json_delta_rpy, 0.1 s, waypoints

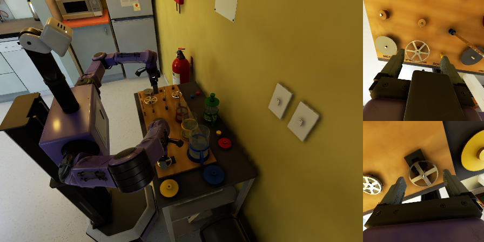R 368 -134 37, 0 -1 -100, -25 -97 1, 85. L 426 354 125, 0 -1 -100, 1 -100 1, 85. Base. Camera 321 -675 818, 19 69 -70, 96 -29 -3

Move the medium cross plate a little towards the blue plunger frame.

{"right": {"position": {"x": -0.2, "y": 0.4, "z": 0.2}, "rotation": {"roll": 0.4, "pitch": 0.3, "yaw": -0.4}}, "left": {"position": {"x": -26.3, "y": 99.6, "z": -48.6}, "rotation": {"roll": 0.5, "pitch": -0.1, "yaw": 0.1}}, "base": {"forward": -0.1, "left": 0.0, "turn_left": -0.1}}
